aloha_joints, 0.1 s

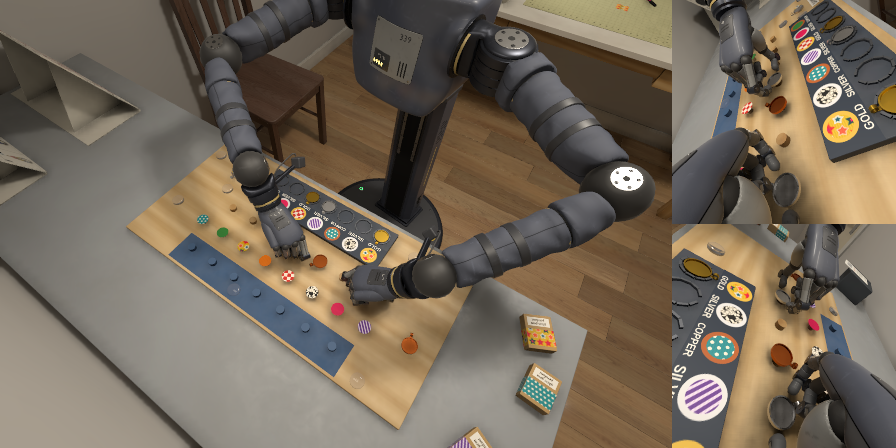R joints 79 17 -96 79 94 -43 -20, 542 70 836, 0 0 -100, 21 98 0, 27, tips 16 18 106, 16 76 108, 6 44 74, -10 40 66, -21 39 59. L joints 85 64 -106 96 116 -42 -53, 511 272 837, 1 0 -100, -38 92 0, 27, tips 16 -18 107, 16 -76 107, 6 -44 74, -10 -40 66, -21 -39 59. Torso joints 660. Base. Camera 785 421 1582, -41 -36 -84, -67 74 1
[1.478, 1.124, -1.847, 1.675, 2.025, -0.734, -0.924, 0.29, 0.016, -0.018, 0.107, 0.016, -0.076, 0.107, 0.006, -0.044, 0.074, -0.010, -0.040, 0.066, -0.021, -0.039, 0.059, 1.374, 0.289, -1.684, 1.382, 1.634, -0.750, -0.356, 0.28, 0.016, 0.018, 0.106, 0.016, 0.076, 0.108, 0.006, 0.044, 0.074, -0.010, 0.040, 0.066, -0.021, 0.039, 0.059, 0.660, 0.000, 0.000, 0.000]

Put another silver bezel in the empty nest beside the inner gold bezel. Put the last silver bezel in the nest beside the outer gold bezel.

[1.479, 1.125, -1.847, 1.675, 2.024, -0.734, -0.923, 0.27, 0.016, -0.020, 0.107, 0.016, -0.074, 0.108, 0.006, -0.044, 0.074, -0.010, -0.040, 0.066, -0.021, -0.039, 0.059, 1.375, 0.289, -1.684, 1.381, 1.634, -0.750, -0.356, 0.27, 0.016, 0.020, 0.106, 0.016, 0.074, 0.108, 0.006, 0.044, 0.074, -0.010, 0.040, 0.065, -0.021, 0.040, 0.059, 0.660, 0.000, 0.000, 0.000]
